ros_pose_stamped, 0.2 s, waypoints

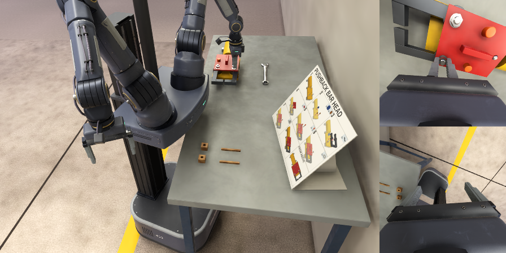R 98 -450 1074, 0 0 -100, -76 -65 0, 110. L 183 458 911, 0 0 -100, -45 89 0, 18. Base. Camera 613 -903 1712, -36 67 -65, 90 42 -7
right_pose: {position: {x: 0.0978, y: -0.4502, z: 1.0744}, orientation: {x: 0.907, y: -0.420, z: 0.000, w: 0.000}}
right_gripper: {position: 0.1100}
left_pose: {position: {x: 0.1833, y: 0.4583, z: 0.9106}, orientation: {x: 0.230, y: -0.973, z: 0.000, w: 0.001}}
left_gripper: {position: 0.0180}
base: {forward: 0.0000, left: 0.0000, turn_left: 0.000}

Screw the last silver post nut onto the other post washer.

right_pose: {position: {x: 0.0977, y: -0.4499, z: 1.0747}, orientation: {x: 0.907, y: -0.420, z: 0.000, w: 0.000}}
left_pose: {position: {x: 0.1826, y: 0.4579, z: 0.9100}, orientation: {x: 0.138, y: -0.990, z: 0.002, w: 0.001}}
left_gripper: {position: 0.0001}
